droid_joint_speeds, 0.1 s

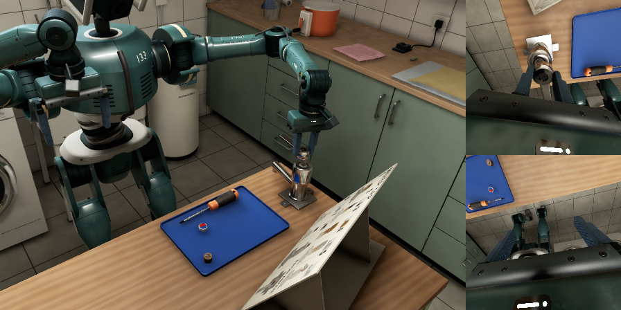R joints 126 51 -89 111 -57 108 -114, 351 -207 366, 0 0 -100, 0 -100 0, 110. L joints 106 59 -104 88 -81 89 7, 496 354 182, 1 -2 -100, -37 -93 1, 35. Torso joints 408. Base. Camera 1101 -419 821, -63 53 -57, 62 78 5

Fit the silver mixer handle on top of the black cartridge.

[0.00, 0.00, 0.00, 0.00, 0.00, 0.00, -0.01, 0.00, 0.00, 0.00, -0.01, 0.04, -0.04, -0.01, -0.02, 1.00, 0.000, 0.000, 0.000, 0.00]
